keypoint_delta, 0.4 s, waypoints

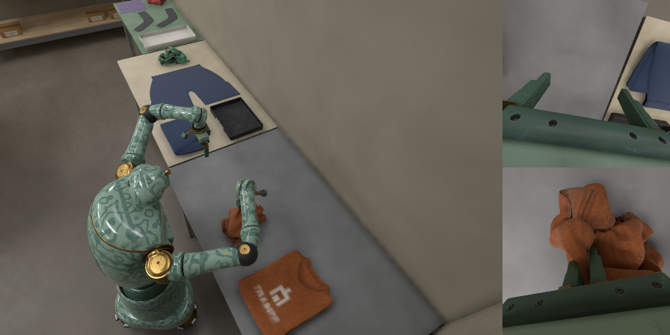R 27 1288 762, 2 100 5, 47 4 -88, 11. L -203 1142 1041, 0 100 0, -46 0 89, 110. Base. Camera 2193, 3 78 63, 100 -4 0

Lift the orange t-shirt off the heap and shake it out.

R489409501511494526506499535 L500500500 B500500500
